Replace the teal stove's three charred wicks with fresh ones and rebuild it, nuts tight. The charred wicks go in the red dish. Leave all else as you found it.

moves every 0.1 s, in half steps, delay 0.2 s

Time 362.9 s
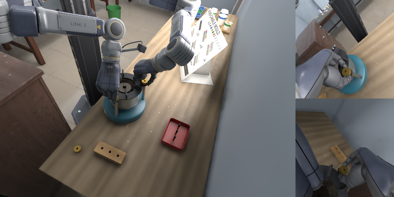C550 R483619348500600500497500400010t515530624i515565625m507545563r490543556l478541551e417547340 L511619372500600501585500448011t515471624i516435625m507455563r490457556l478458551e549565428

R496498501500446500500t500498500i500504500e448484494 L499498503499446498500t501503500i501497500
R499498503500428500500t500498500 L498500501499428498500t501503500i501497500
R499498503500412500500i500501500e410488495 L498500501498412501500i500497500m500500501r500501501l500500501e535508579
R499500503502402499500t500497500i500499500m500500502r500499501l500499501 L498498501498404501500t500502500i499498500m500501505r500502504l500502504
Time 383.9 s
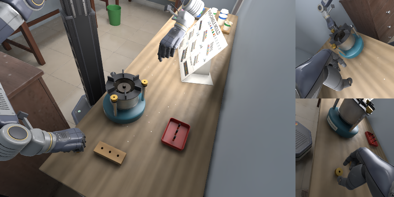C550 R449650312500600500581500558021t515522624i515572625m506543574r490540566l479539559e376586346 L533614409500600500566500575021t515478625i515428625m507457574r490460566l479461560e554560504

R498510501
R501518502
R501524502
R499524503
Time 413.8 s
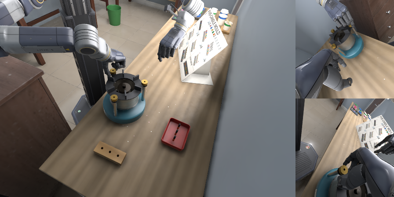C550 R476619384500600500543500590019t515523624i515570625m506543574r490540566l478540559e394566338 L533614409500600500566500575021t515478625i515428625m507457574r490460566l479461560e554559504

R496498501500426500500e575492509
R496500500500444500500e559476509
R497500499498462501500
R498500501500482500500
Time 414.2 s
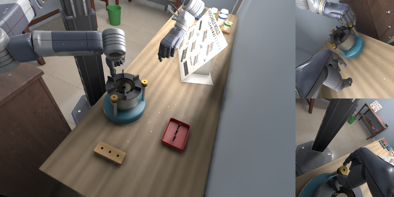C550 R476619385500600501478499597019t515523624i515570625m506543574r490540566l479539560e413566339 L534614409500600500566500575021t515478625i515428625m507457574r490460566l479461560e554559504

R498500501500494500500
R496500500
hold
hold
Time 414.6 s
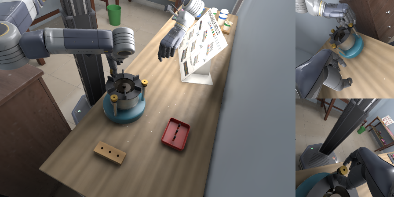C550 R476619385500600501460499592019t515523624i515570625m506543574r490540566l479539560e418564340 L534614410500600500566500575021t515478625i515428625m507457574r490460566l479461560e554559504

Rt500502500
Rt500505500i500496500
hold
Rt500504500i500496500
Rt500504500i500496500
Rt500499500i500498500
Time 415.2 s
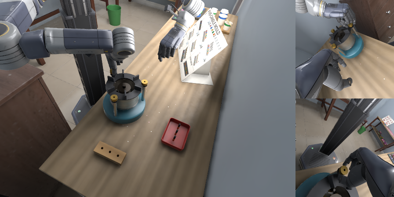C550 R476619384500600500460500592014t515527624i516568625m506543574r490540566l479539560e418564340 L534614410500600500566500575021t515478625i515428625m507457574r490460566l479461560e554559504

Rt500506498i500494498r500500499
Rt501514496i502487496m500500497r500500497l500500498
Rt502522493i503480493
R498498501499512498500m500500497r500500497l501500497
R498498501499528498500m500500497r500500497
R498498501500548500500m500500497r500500497l501501498e453500490
R498498501500566500500m500500497r500500497l500500498
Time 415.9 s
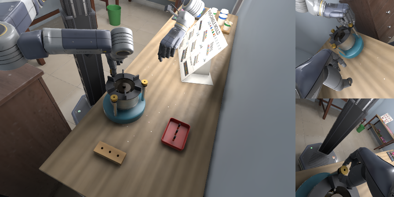C550 R476619384500600500466500594010t515529624i516565625m506543571r490540563l479539557e417564339 L534614409500600500566500575021t515478625i515428625m507457574r490460566l479461560e554559504

R498498501500582500500t501516495i501485495m500500497r500500497l500500498e419496491
R498498501499594498500t501509498i501491498m500500497l500500498
R498498501499598498500t501508498i501492498m500500497r500501498l500501498e408478500
R500498500499598498500m500500497l500501498
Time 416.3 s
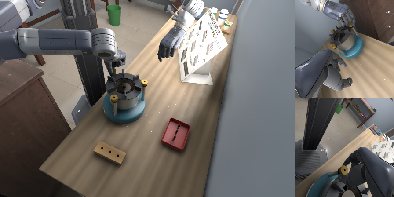C550 R476619384499600500519500598010t515529624i515565625m506543567r490540559l479539554e404564337 L534614409500600500566500575021t515478625i515428625m507457574r490460566l479461560e554559504

R500498500500590500500t501510498i501490498m500501498r499501498e442444506
R500498500502580499500i501489497r499501499l500501499
R500498500499572498500t501509498i501490498m500501499l500501499
R498498501500564500500t501510497i501489497r500502499e501440508
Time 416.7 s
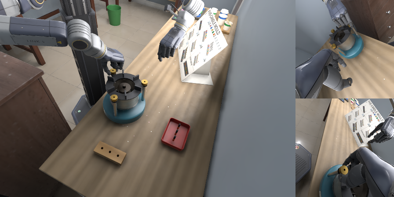C550 R476619384499600499578501563011t515529624i516566625m506544563r490541557l479541552e387556338 L533613410500600500566500575021t515478625i515428625m507457574r490460566l479461560e554559504

R498500501502560499500t500511497i501488497e503482503
R498500501500560500500t500512496i501487496
R497498499500562500500t501508498i501491498
R497498499500564500500
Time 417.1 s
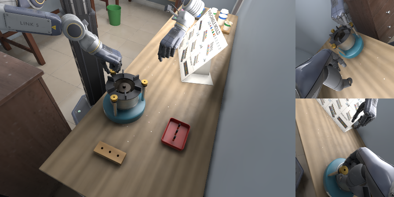C550 R476619385499600500598501519011t515529624i515566625m506545562r490543556l478542551e386546339 L534614410500600500566500575021t515478625i515428625m507457574r490460566l479461560e554559504

R499498498499570498500
R499498498499578498500
R497498499500582500500e603528500
R497500499498580501500
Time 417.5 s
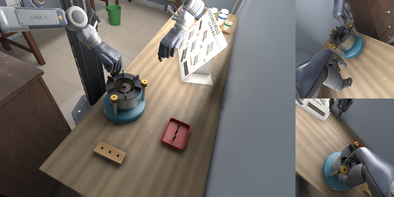C550 R476619385500600500595500470011t516529624i516566625m506545562r490543556l478541551e393553337 L534614410500600500566500575021t515478625i515428625m507457574r490460566l479461560e554559504

R497500499498572501500e605504517
R497498499498556501500
R496498500498538501500e553500514
R496498500500518500500
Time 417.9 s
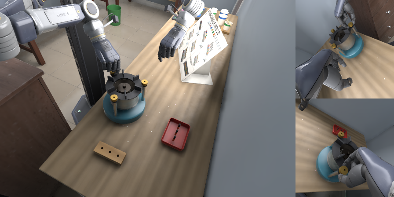C550 R476619385500600500565500424012t516528624i516565625m506545562r490543556l478541551e415557339 L534614410500600500566500575021t515478625i515428625m507457574r490460566l479461560e554559504

hold
hold
Rt500510497i501491497
Rt500506499i501494499
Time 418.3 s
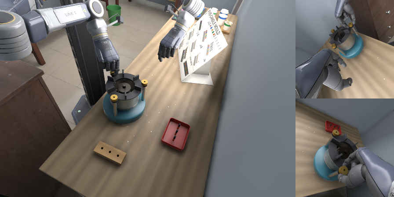C550 R476619385500600500555500417012t516528624i516565625m506545562r490543556l478541551e422558341 L534614409500600500566500575021t515478625i515428625m507457574r490460566l479461560e554559504

Rt500501500i500499500
R496498500500494500500t500499500i500501500
R496500501500480500500t500498500i500503500
R496500501500462500500t500497500i500504500
R496498501500442500500t500497500e421480484
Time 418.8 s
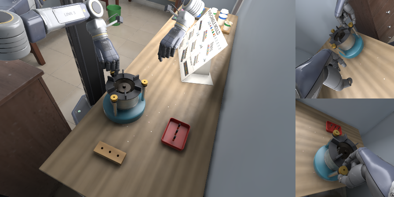C550 R476619385500600500558500419014t516527625i516567626m506545562r490543556l478541551e421557340 L534614410500600500566500575021t515478625i515428625m507457574r490460566l479461560e554559504

R496498501500426500500t500497500m500499504r500498502l500499502
R496500501500414500500m500498507r500497504l501498505e381472493
R498500501502408499500i499500500m500498507r500499506l500499504
R498498501502412499500m500500506r500500504e417448513
